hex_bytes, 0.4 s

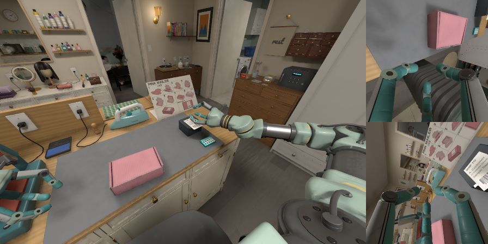R 61 317 535, -76 10 64, -6 97 -22, 35, tips 0 -26 147, 22 13 147, -22 13 146. L -382 371 161, 51 82 26, 41 -50 76, 44, tips 0 30 147, 26 -15 147, -26 -15 147. Base. Head -27 35. Camera 1415, 0 58 82, 100 0 0

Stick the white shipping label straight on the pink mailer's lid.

A4D8B278579BA156ABBFD800800800800800800800800800800800800800800800AF9800800800800800800800800800800800800800800
